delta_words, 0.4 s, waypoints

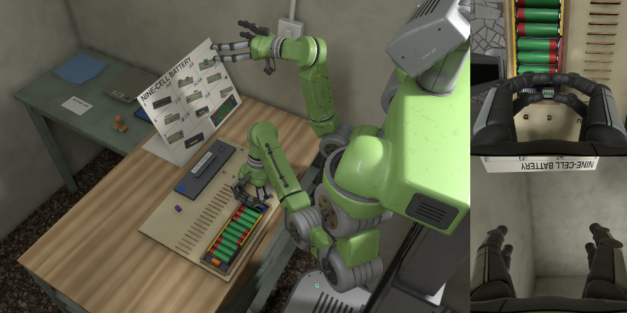R -18 661 1048, -84 18 51, -52 0 -85, 126, tips 18 -74 147, 18 74 147, -18 74 147, -18 -74 147. L 37 1078 759, -15 94 -29, -86 2 52, 0, tips 18 10 128, 18 -5 127, -18 -15 131, -18 15 131. Base. Camera 1120, 0 75 67, 100 0 0

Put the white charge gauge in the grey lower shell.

R right 0 L down 5 tipaway 0 open 1t500502501i500497501m500507497r500494497 B500500500
